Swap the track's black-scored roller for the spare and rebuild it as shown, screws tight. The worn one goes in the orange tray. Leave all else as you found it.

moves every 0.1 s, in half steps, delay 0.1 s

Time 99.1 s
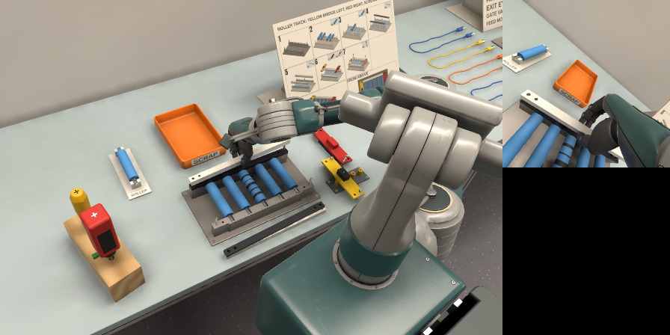C549 R504694429500600501450499586011t516532624i524558626m507557626r490542556l478541551e598645424

hold
hold
hold
R500498498498500504500
R502498498496500508500
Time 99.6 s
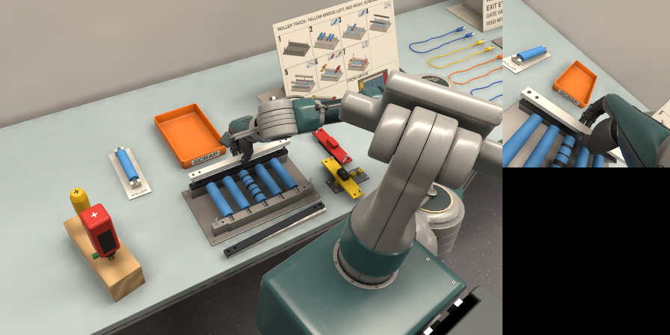C549 R504694429499600501450499587011t516532624i524558626m507558626r490543556l478541551e599644424

R504498500496500510500
R502498498496500510500
R500496498
R498494496498500502500
hold
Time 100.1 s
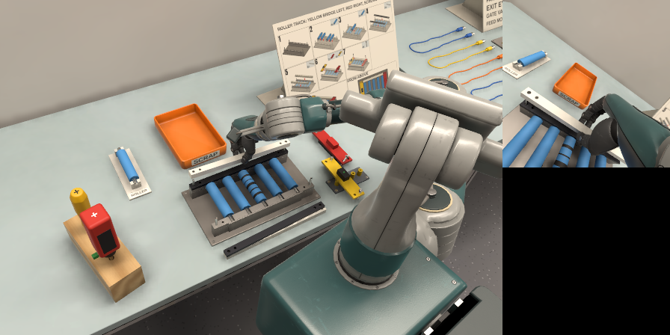C549 R504693429493600498450498587011t516532624i524558626m507558626r490543556l478541551e603645423

hold
R500496498
hold
hold
hold
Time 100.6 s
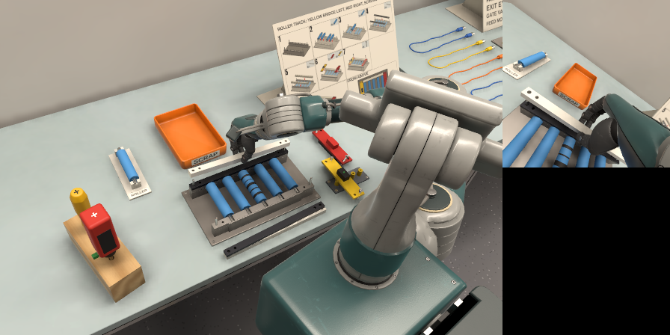C549 R504693429493600497450499587011t516532624i524558626m507558626r490543556l478541551e602644423

R500494496
R500490500
R498486514
R498486532502500496500e502484502
R498490558504500494500
R498498576506498492500
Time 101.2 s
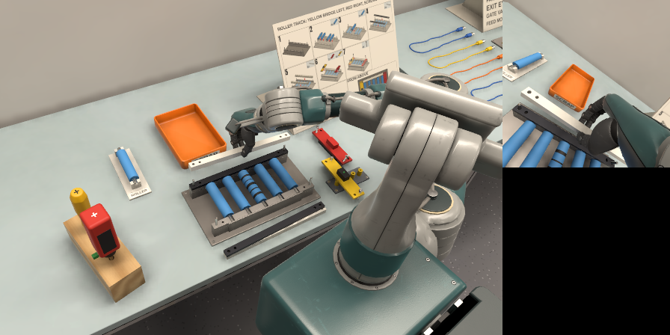C549 R504690435495600499450499587011t516532624i524558626m507558626r490543556l478541551e602642423

R498516568504498492500
R500532544504500494500
R500542518
R500542504
R500542498
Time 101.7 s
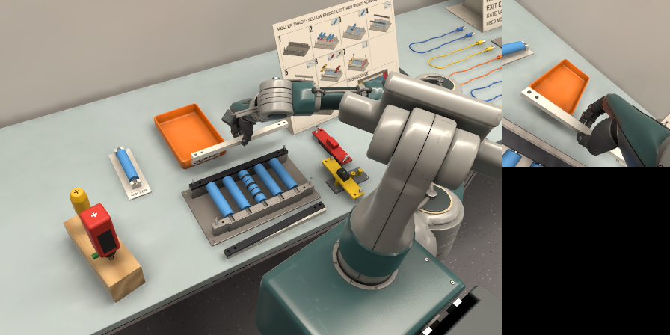C549 R504698446499600501449499586011t516532624i524558626m507558626r490543556l478541551e600645424

R500542498
R500542498
R500540496
R500538496
R498534496t502513496i499493497m499493497
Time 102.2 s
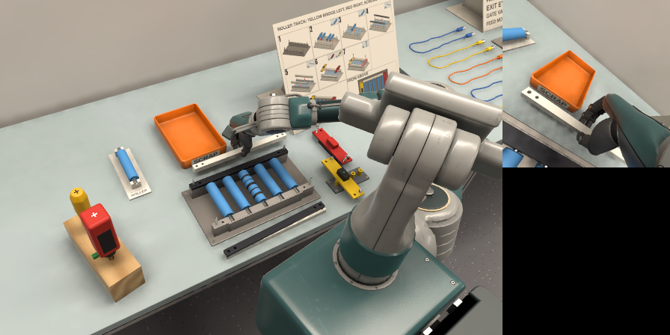C549 R504708446499600501449499586011t516532624i524558626m507558626r490543556l478541551e600649423

R498520496t501505499i500498499m500498499
Rt500499500i500501500m500501500
R500498498i500501500
Rt500498500i499502500m500502500
Rt500498500i500502500m500502500
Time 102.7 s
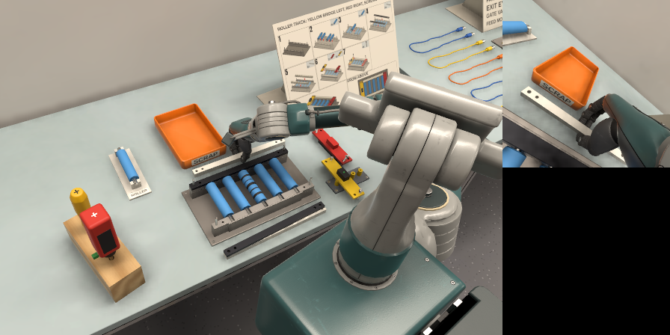C549 R503711446499600501449499586015t516529624i524560626m507559626r490543556l478541551e600650423

Rt500495500i500507500m500507500r500499502l500499501
Ri500508500m500508500r500497503l501497503
Rt499498500i500506500r500498506l500499504
Rt499501500i500502500r500499504l501499503
Rm500500499r500500503l501500505
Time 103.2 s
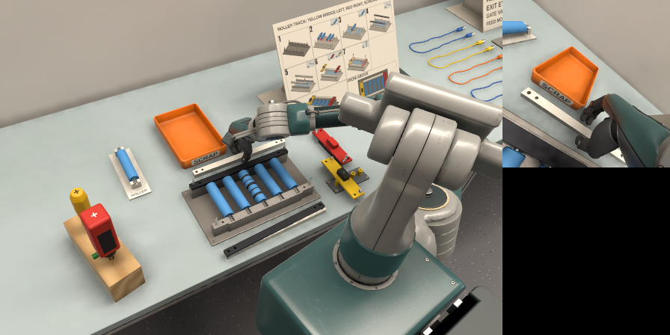C549 R503711446499600501449499586028t515525624i524568626m507568626r490540561l478539554e600650423

Rr500501504
Rl500500503
Rr500500502l500500502
Rr500500502
hold
R500488496t500498500i500502500m500502500r500500501
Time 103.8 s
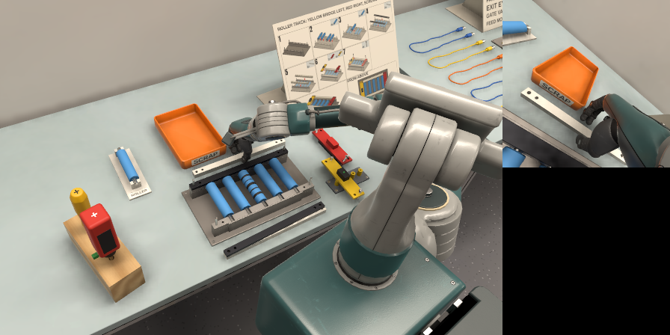C549 R503711446499600501449499586026t515526624i524568626m507567625r490541566l479539559e600650423

R500466496e506482500
R500440498e504470502
R500424498
R504424484
R510432464
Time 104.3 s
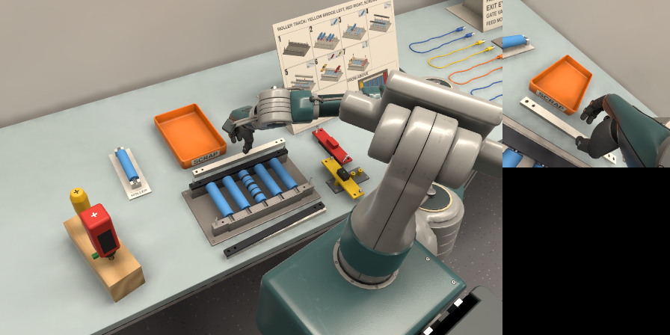C549 R504697446499600501450498586030t515524624i524570626m507569625r490540566l479539559e601644424

R516456440
R522488422500500498500
R520518430
R512542458500502498500
R504550486
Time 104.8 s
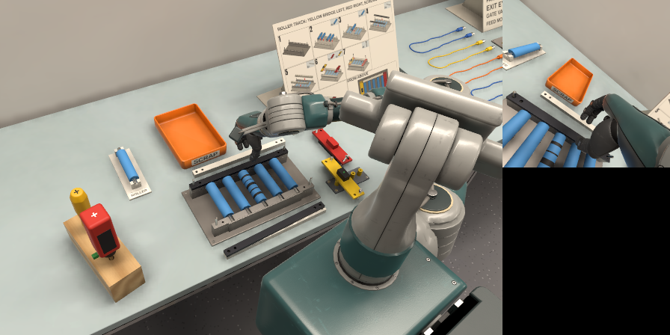C549 R508696431499600502450498587030t515524624i524570626m507569625r490540566l479539559e604645422

R500550496
R500534498e500508498
R500516496e502496500
Re504494500
hold
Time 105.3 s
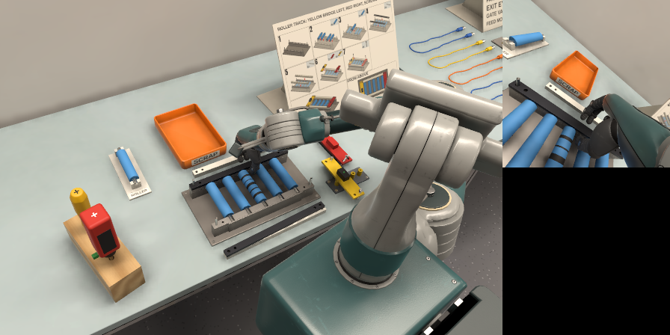C549 R509703431500600501450499587030t515524624i524570626m507569625r490540566l479539559e603646422

hold
Rt500504500i500496500m500498500
Rt500506500i500493500m500495500
hold
Rt500505500i500493499m500495500
Rt500504500i500493499m500495500
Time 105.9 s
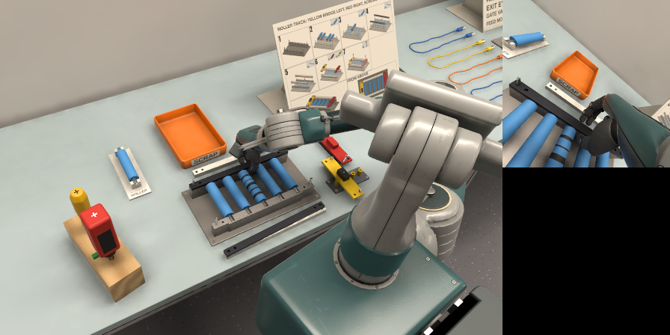C549 R509703431499600501450499587019t515530624i524563626m507565625r490540566l479539559e603646422

Rt500505500i500499500m500495500
Rt500500499m500495500
Rt501508497i499495498m499497498r500500499
Rt502516494i498489496m499494496r500500497l500500497
Rt501514496i498492497m499495497l501500497
Ri499493498r500500497
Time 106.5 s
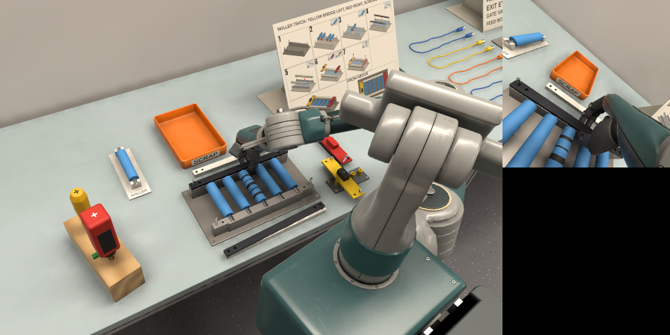C549 R508703431499600501450498587012t515533624i524560625m506560624r490540564l478539558e603646422

R500500498498500502500r500500497l501501498
R500498498496500506500t501513496l500501498
R500494498496500508500t501515496i498492498m500495499r500501497l500501498
R500490498496500506500t501516495m500495498l500501498
R500486498498500504500t502517494i498490497m500493497r500501498
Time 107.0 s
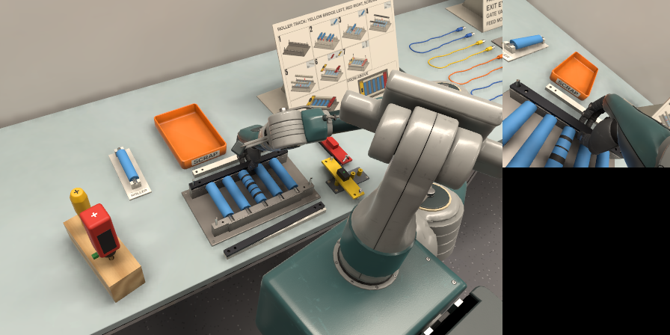C549 R509703431495600499450499587011t515534624i523560626m506560625r490541560l479540554e606646421

R500484498t502518493i499489496m500492496r500501498l500501498
Rt502520493i499489496m500492497
hold
Rt502522492i498488496m499491497r499501499l500500499
hold
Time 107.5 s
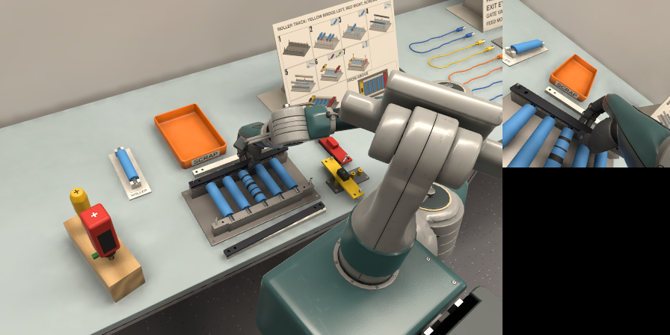C549 R509701431494600499450499587011t515534624i524559625m507560625r490542558l478541552e606646421

hold
R500494498
R500492498500498502500
R500488498
R500486498498500502500
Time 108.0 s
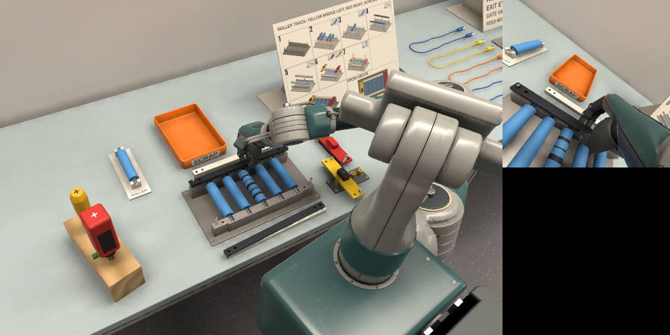C549 R509700431494600498450498587011t515534624i525559626m506560625r490543557l478541551e607645421

R498484498m500491496r500500499
R498486498
R498486496
R498486496
R500490496
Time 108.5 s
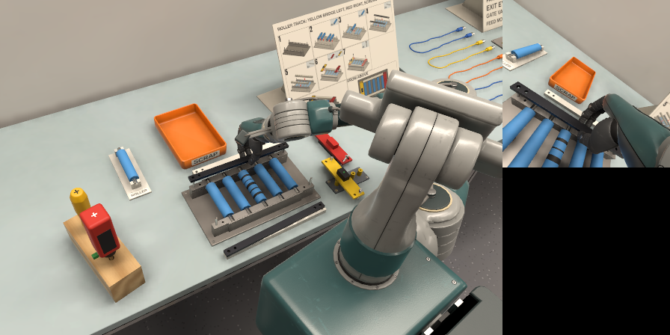C549 R509697431493600497450499587011t515534624i525559626m507560625r490543556l478541551e607644421

hold
hold
hold
R498498498502500498500
R498498498504500496500
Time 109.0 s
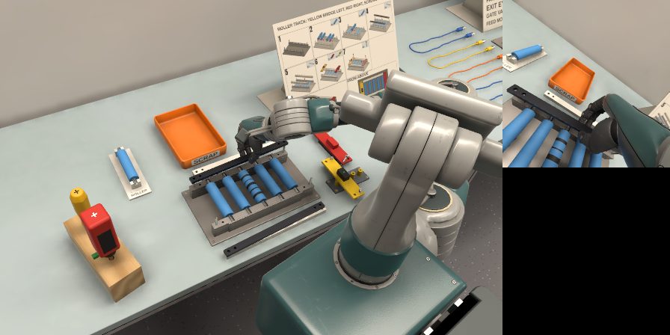C549 R509696431493600498450499587011t515534624i525559626m507560625r490543556l478541551e607644421

R498496496504500494500
R500494496
R500492496502500496500
R500490498
R498488496
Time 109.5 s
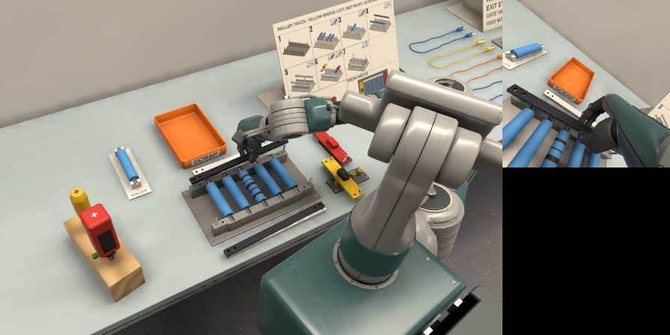C549 R509695431497600500450499587011t515534624i525559626m507560625r490543556l478541551e605644422

R498488496
R500492496
hold
R500498498
hold
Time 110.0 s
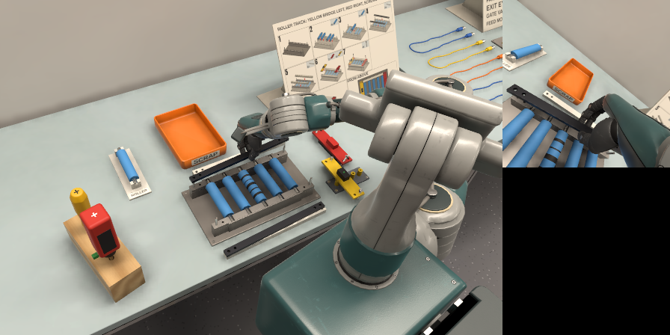C549 R509693431497600500450499587011t515534624i525559626m507560625r490543556l478541551e605643422

hold
R500492514500500502500
R500488532500502502500t503522492i497488495
R502490560498504504500
R504500574498506504500
R504520568498506504500
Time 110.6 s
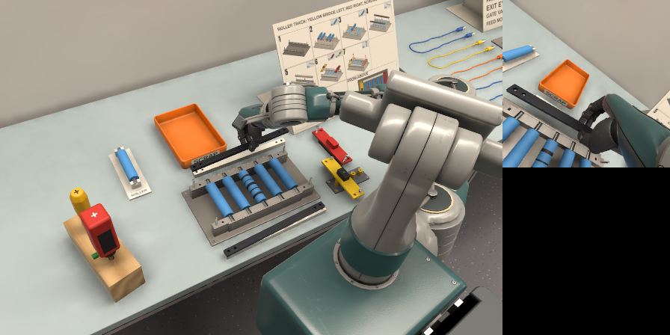C549 R509692442495600499452499588011t515534624i524559625m507560625r490543556l478541551e607643421

R502538546
R500546520500502502500
R500538506e502508498
R500522498e498500500
Re500498500
